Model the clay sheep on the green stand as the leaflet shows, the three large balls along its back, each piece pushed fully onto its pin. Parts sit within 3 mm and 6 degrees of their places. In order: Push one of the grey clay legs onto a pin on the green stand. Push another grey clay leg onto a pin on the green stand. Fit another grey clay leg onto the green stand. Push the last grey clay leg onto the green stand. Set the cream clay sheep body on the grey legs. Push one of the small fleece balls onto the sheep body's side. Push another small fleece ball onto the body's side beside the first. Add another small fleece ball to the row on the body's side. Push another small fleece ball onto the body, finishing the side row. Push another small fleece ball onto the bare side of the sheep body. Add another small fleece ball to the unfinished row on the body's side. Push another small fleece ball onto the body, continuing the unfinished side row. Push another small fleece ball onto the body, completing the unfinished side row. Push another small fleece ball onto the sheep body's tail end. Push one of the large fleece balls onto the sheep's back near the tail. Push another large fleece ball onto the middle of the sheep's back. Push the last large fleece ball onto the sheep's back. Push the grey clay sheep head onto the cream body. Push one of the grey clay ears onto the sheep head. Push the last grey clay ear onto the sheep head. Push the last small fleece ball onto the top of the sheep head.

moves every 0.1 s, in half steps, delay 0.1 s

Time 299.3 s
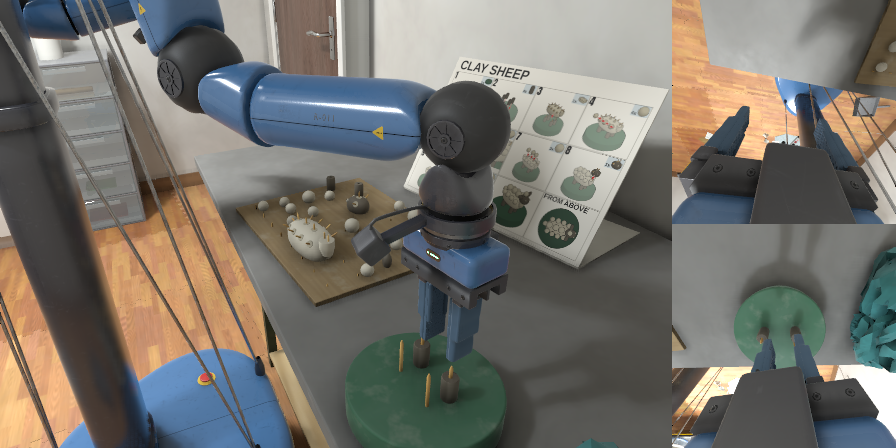C528 R526590357500600500555500416030e458528402 L419566523493600498539500408094e349515494

R487500604
R487504604502498499500
R486504602
R486504602503498500500
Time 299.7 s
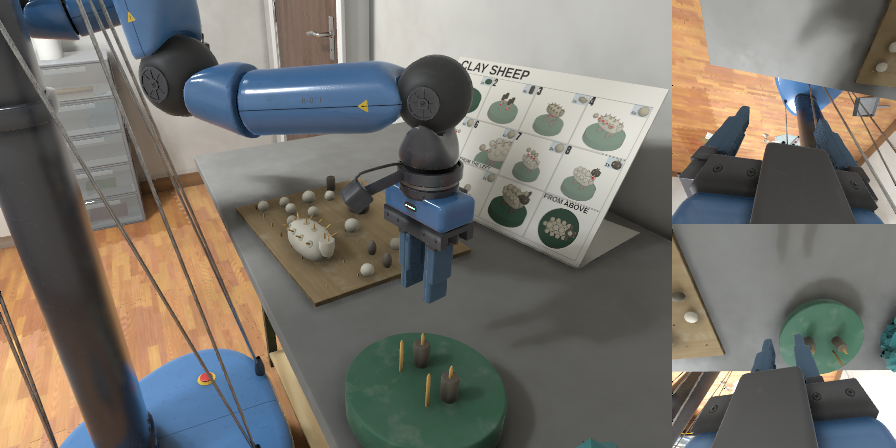C528 R523589380500600500556500417030e448531411 L419566523493600498539500408094e349515494

R486504602501496502500
R487504604
R487506604
R486506602502498499500
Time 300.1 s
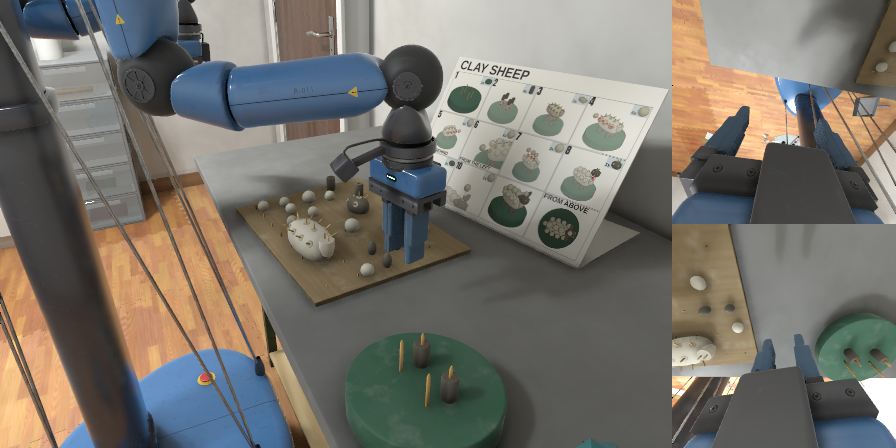C528 R520590402500600500557500418030e441531414 L419566523493600498539500408094e349515494

R486504602
R487504604503498500500
R487506604503498500500
R486504602
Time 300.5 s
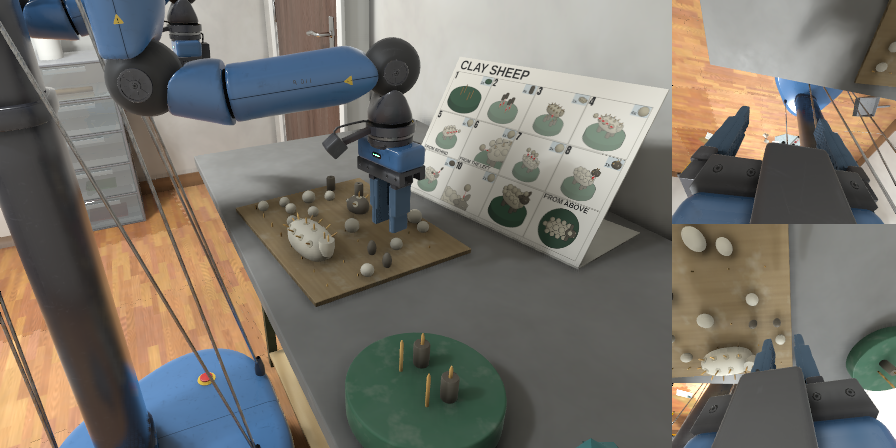C528 R517591425500600500559500419030e438531414 L419566523493600498539500408094e349515494

R489504603502498499500
R489504603
R487504604501498502500
R487504604501496502500
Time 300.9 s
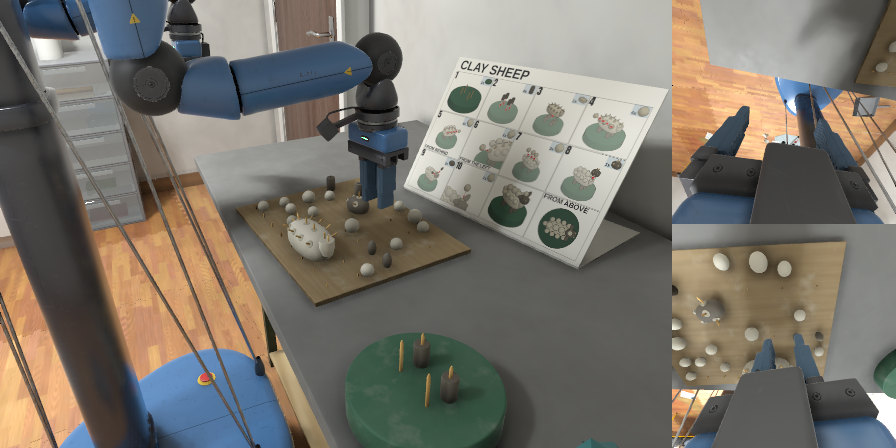C528 R514592447501600500560499420030e442531416 L419566523493600498539500408094e349515494

R487504604
R487504604503498500500
R487506604
R489508600501498502500
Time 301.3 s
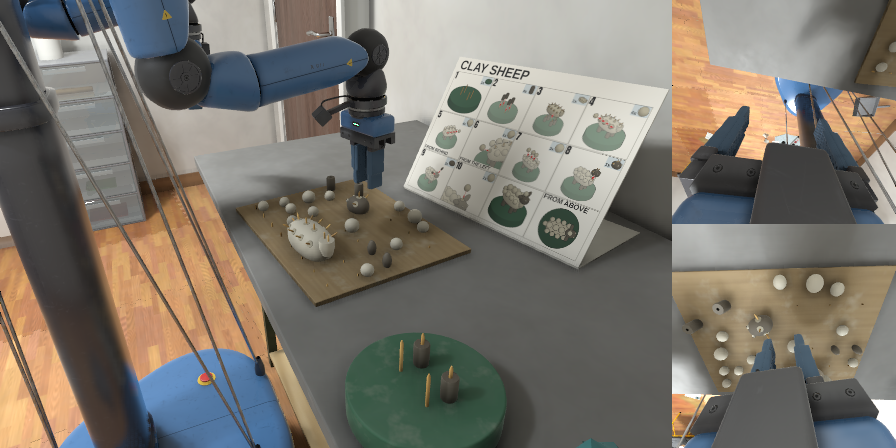C528 R511593470500600500561500421030e449530423 L419566523493600498539500408094e349515494

R490510591
R490514579
R493520560502498499500
R496524537
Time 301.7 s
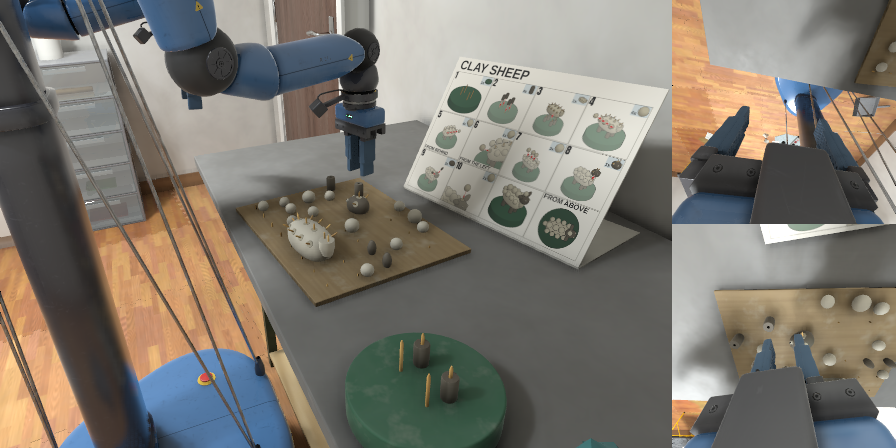C528 R509596489500600500562500422030e455528432 L419567523493600498539500408094e349515494

R497524515
R498516504
R500506500501500502500
hold
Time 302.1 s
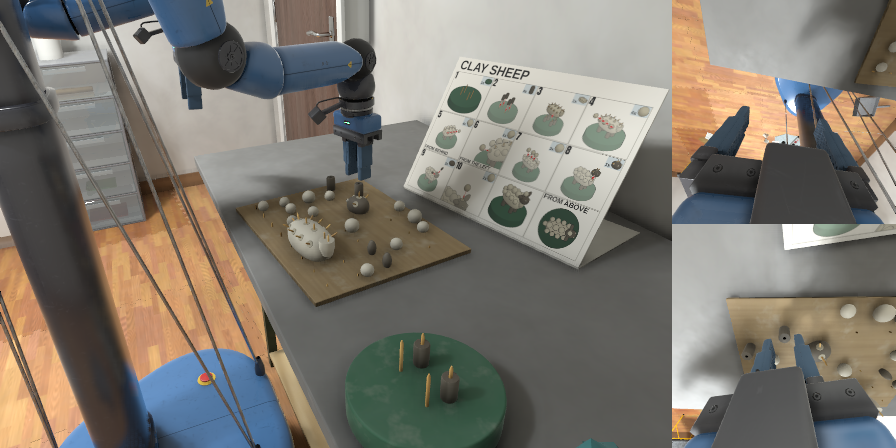C528 R508600492500600500563500422030e456527434 L419566523493600498539500408094e349515494

hold
R500514500
R500528500
R500532500499500498500
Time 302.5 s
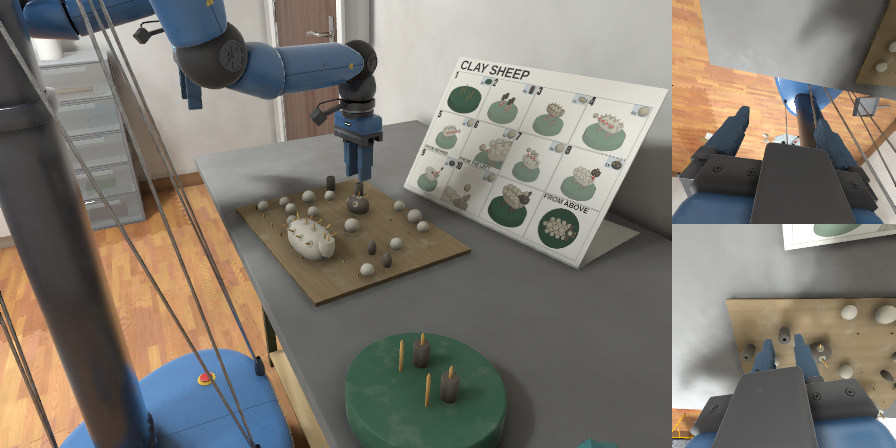C528 R509602492500600500563500422030e456527434 L419566523493600498539500408094e349515494

R500528500
R500520500
R500514500
hold
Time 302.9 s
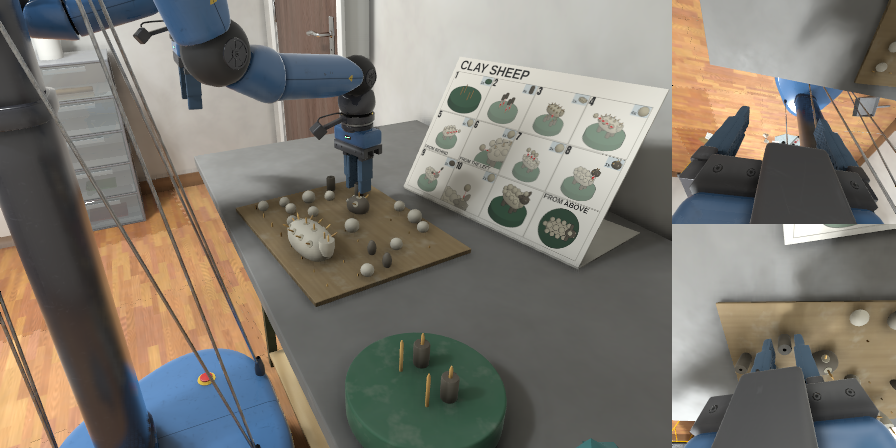C528 R509608492500600500563500422030e457527435 L419566523493600498539500408094e349515494

R499502498
hold
hold
R500500500500500500470
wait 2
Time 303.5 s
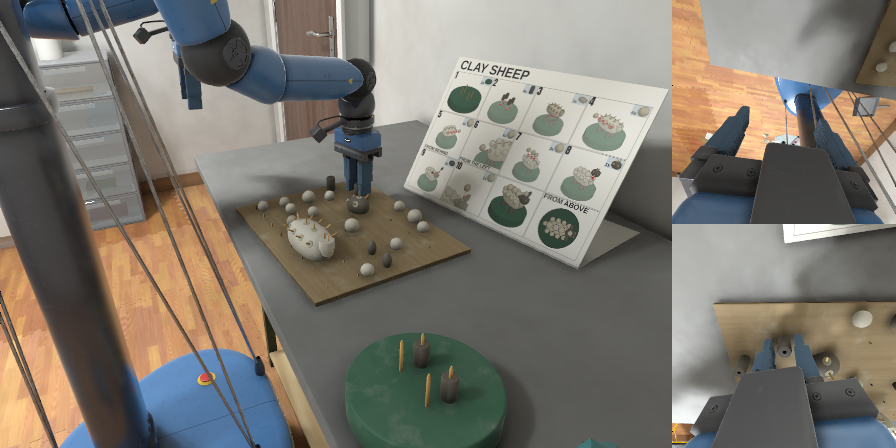C528 R508609492500600500563500422030e457527435 L419566523493600498539500408094e349515494

hold
hold
hold
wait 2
R502480499
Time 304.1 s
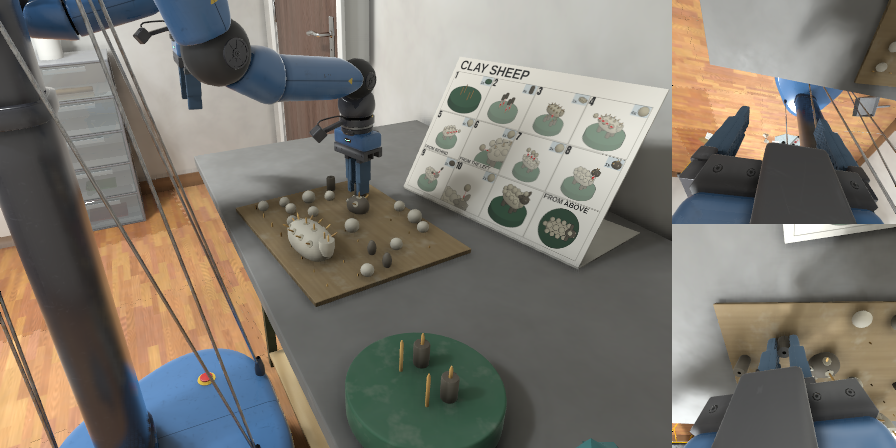C528 R509609492500600500563500422018e457527435 L419566523493600498539500408094e349515494

R502460493
R510452468
R519452441500502500500
R523460418
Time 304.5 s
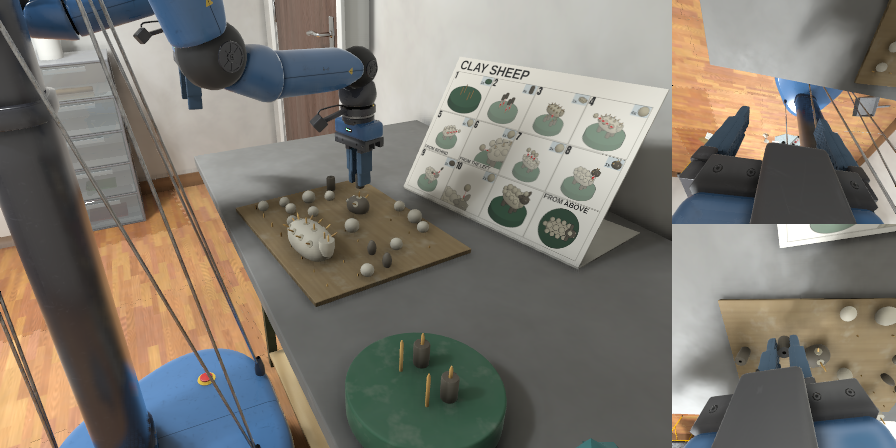C528 R510600487501600500562500422018e454528430 L419567523493600498539500408094e349515494

R524472403500502500500
R516482394500504500500
R509486391
R503488391
